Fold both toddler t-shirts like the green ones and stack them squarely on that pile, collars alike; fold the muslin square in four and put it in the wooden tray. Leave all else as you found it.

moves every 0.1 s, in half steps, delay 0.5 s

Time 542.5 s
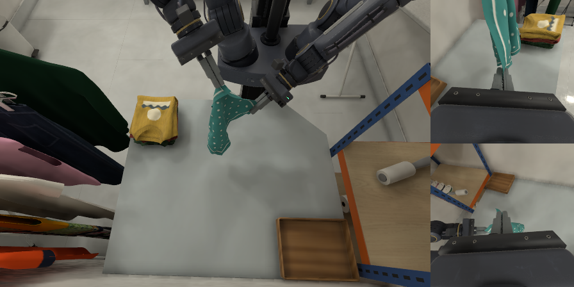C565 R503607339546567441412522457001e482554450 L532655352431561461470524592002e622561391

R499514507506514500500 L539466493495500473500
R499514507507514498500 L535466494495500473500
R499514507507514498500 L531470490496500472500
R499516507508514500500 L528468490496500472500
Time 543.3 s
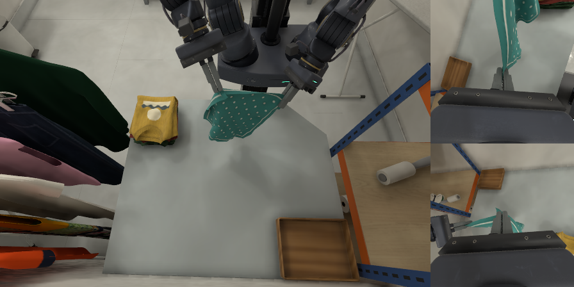C565 R502614341535572440406528478001e482554452 L551642348458581458483538591002e619550420

R499512507506512500500 L512464487496500475500
R499512507506512500500 L509464487496502477500
R500510506506510500500 L508470488496502480500
R500510506504508498500 L505474491497500483500
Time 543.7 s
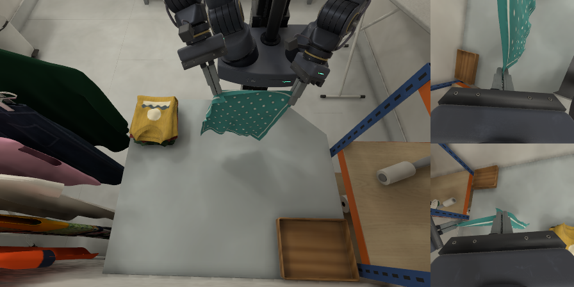C565 R501618341530575441405529488001e482554452 L555636346472586457490542590002e618549423

R500508506503508500500 L501476493498500485500e475500504
R499506504503506500500 L500478494498500487500
R500504503503504500500 L501482496498500490500
R501502501501504499500 L503486497498500493500
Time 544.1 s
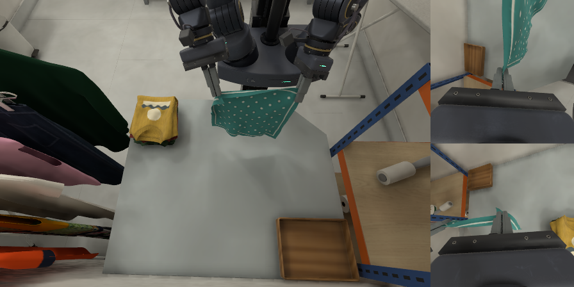C565 R501621342526577442405530498001e482554452 L558628343487588454498546589002e615549424

R503500503
hold
hold
hold
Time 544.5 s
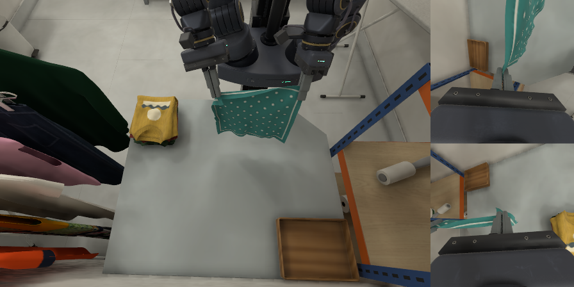C565 R501622343524579443405531503001e483554451 L558624341496588453503547588002e610549424

hold
L501498501
hold
hold
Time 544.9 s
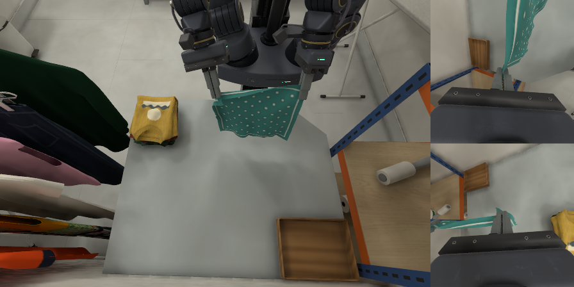C565 R501623343523579443405531504001e483554451 L558623340498588453504547588002e609549424

hold
hold
hold
hold
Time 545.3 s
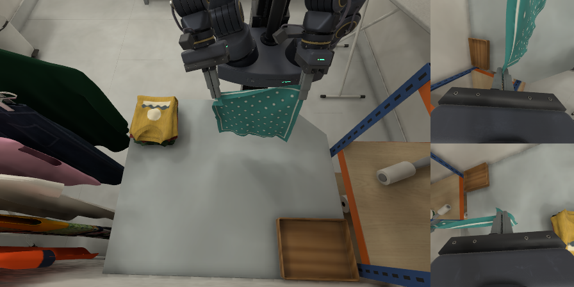C565 R501623343523579443405531504001e483554451 L558623340498588453504547588002e609549424

hold
hold
hold
hold
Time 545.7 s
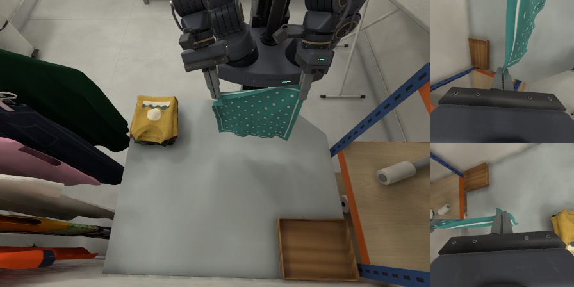C565 R501623343523579443405531504001e483554451 L558623340498588453504547588002e609549424

hold
hold
R502500507 L502502507
R502504513 L502504513
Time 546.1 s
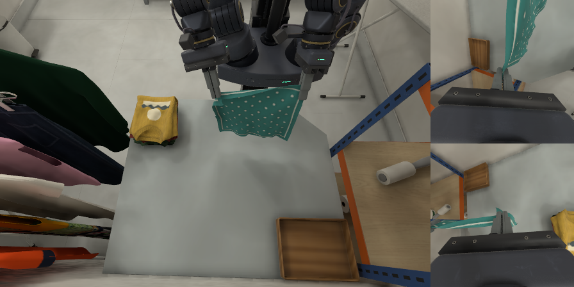C565 R501623343523579443405531504001e483554451 L558623340498588453504547588002e609549424

R501506517 L503506517
R502508521 L502506521
R502510524 L502510524
R502514527 L502514527
R501518525 L505520527
R501522525 L504522525
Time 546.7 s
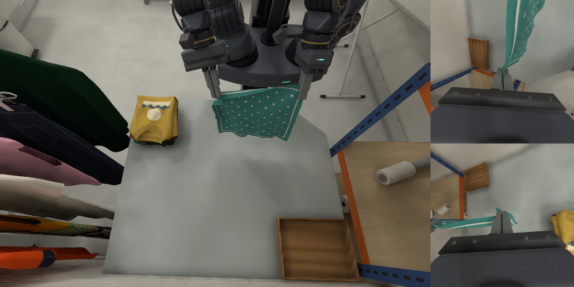C565 R501623344523579443405531504001e483554452 L558623341498588453504547588002e609549425

R499524521 L504522520
R501524514 L502524515
R502526507 L502526507
R503528503501500501500 L501528501
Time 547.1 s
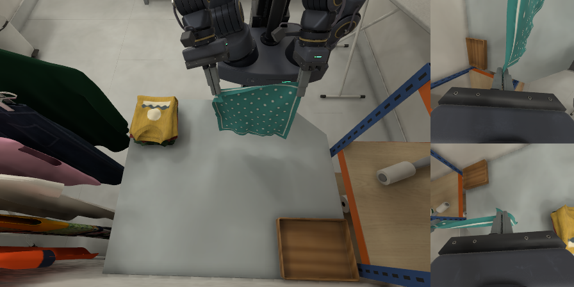C565 R501626348523579443405531504001e483555456 L558626346498588453504547588002e611549426

R501530499 L501530499
R500530494 L501530496
R501530493 L501530493
R501528490 L501528490
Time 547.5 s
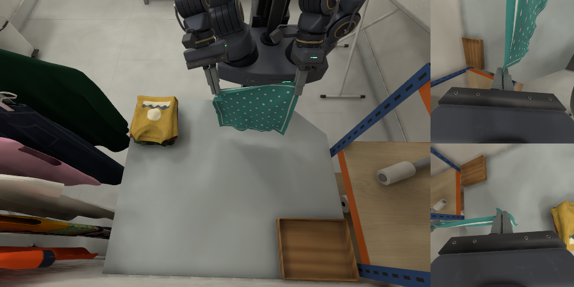C565 R501631352523579443405531504001e483555458 L558631350498588453504547588002e612548427

R499526486 L499526486
R499524480 L499524480
R500524473 L500524473
R500524470 L502524469
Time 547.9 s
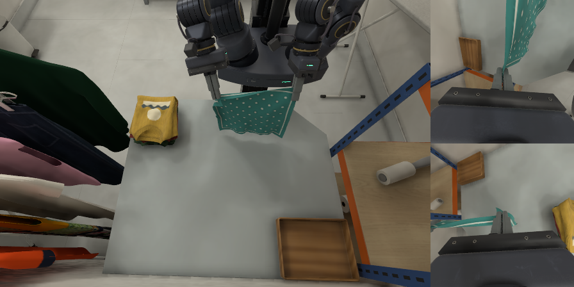C565 R501637352523579443405531505001e483554454 L558637349498588453504547588002e608549426

R499522466 L502522466
R500522465 L500522465
R500522465 L499522466
R499524466 L500524467
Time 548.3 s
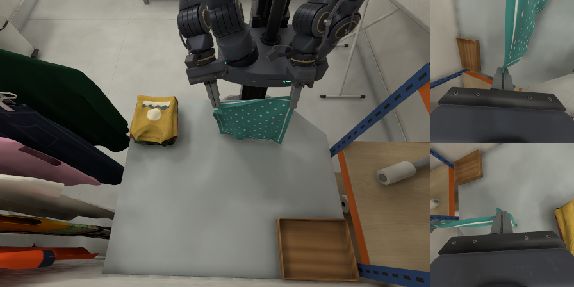C565 R501643348523579443405531504001e482553447 L558643346498588453504547588002e603549423

R499524469 L500524467
R500524470 L502526469e472514471
R500524470 L502526469
R500526467 L499526469
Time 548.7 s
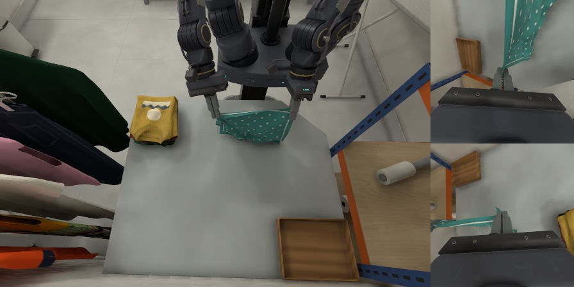C565 R500648341523579443405531504001e482553436 L558648338498588453504547588002e598551417

R500528467 L500526467
R500526467 L500526467
R500526467 L500526467
R500526467 L500526467
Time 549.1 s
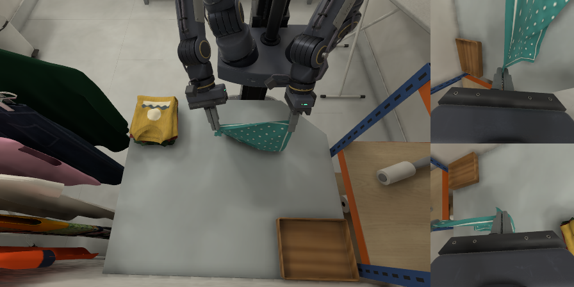C565 R500654334523579443405531505001e481555425 L558654331498588453504547588002e593554411

R499528469 L502528469
R500528467 L502528469
R502528469 L500528467
R499526469 L500528467
